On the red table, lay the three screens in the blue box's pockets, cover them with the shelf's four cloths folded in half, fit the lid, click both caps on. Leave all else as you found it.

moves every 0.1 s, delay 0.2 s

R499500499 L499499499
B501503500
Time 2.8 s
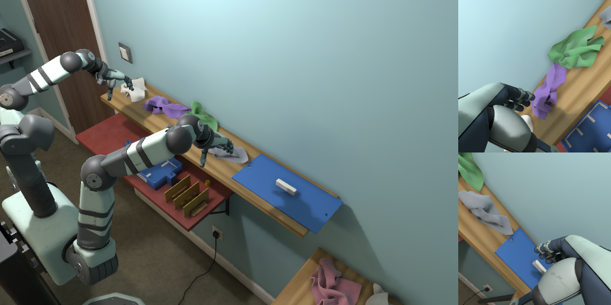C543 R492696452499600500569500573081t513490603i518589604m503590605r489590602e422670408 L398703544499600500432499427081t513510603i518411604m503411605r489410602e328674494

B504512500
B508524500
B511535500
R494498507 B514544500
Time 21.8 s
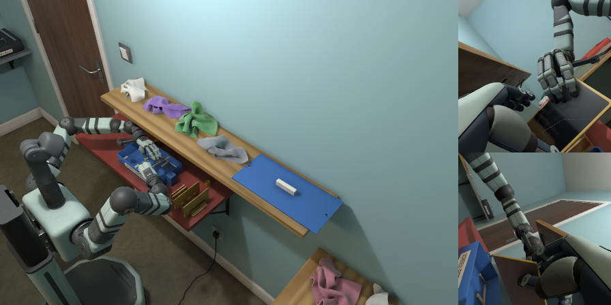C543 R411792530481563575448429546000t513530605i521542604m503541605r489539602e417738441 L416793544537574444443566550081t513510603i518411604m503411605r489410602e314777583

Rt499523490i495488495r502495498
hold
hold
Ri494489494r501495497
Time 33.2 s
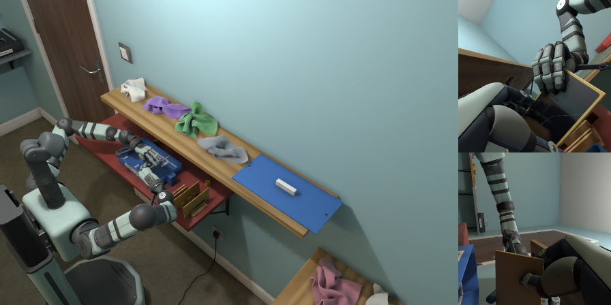C543 R412793528479543588432429519000t513533604i517545606m504543606r490542600e433751434 L418798540553570452445571543069t512502605i517420607m503421605r489421602e310779584

hold
hold
Rt498509496i500493497m500496498
Rt501500500i500499500m500499500r500499500
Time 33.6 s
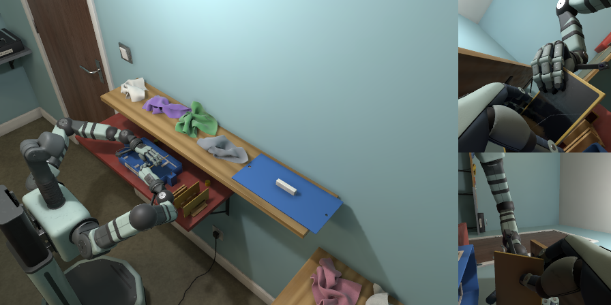C543 R412793528479543588432429519000t513533604i517545606m504543606r490542600e433751434 L418798540553570452444571543067t512501606i517421606m503422605r489421602e310779584

Rt500499500i500501500m500501500r500501500
Ri500501500 Lt502485501i500509501r500505500
Rt499500500i500501500m500501500r500502500
Rt499499500i500501500m500501500r500502500
Rt499495500i499505500m500506500r500505500
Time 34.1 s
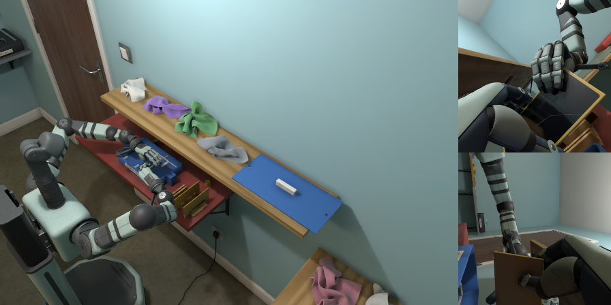C543 R412793528479543588432429519002t513531604i517547606m504544606r490543601e433751434 L418798540553570452445571543067t512501606i517421606m503422605r489421602e310779584

Rt500491499i500508499m500511499r500508501
Rt500489500i501510500m500511499r500509501
Ri501508500m499509500r500510501
Rt500496500i501505500m499505500r500508501 Lt499486501
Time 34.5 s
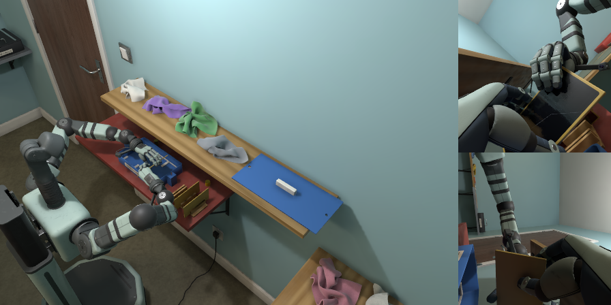C543 R412793528479543588432429519011t512527604i516551606m504550606r490548601e433751434 L418798540553570452445571543066t514500606i517421606m503422605r489422602e310779584

hold
hold
hold
hold
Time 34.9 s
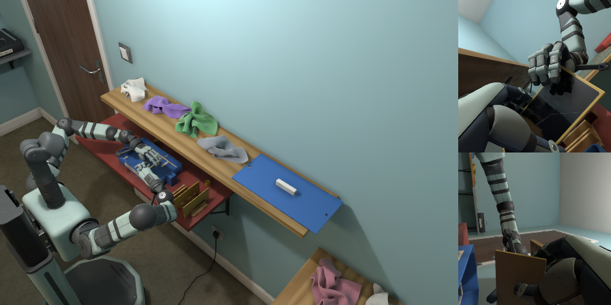C543 R412793528479543588432429519027t513519604i518559605m503559605r490559602e433751434 L418798540553570452444571543066t513500606i517421606m503422605r489422602e310779584

hold
Lt498487501
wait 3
R499499498
R500498497
R500497494
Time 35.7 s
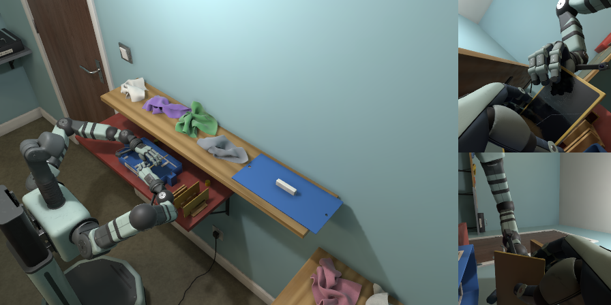C543 R412793528479543588432429519027t513519604i518559605m503559605r490559602e433751434 L418798540553570452444571543066t512500606i517421606m503422605r489422602e310779584

R501495490
R503492484
R504490480500500499500 L499500500
R505491479498500498500 L498501502501500501500
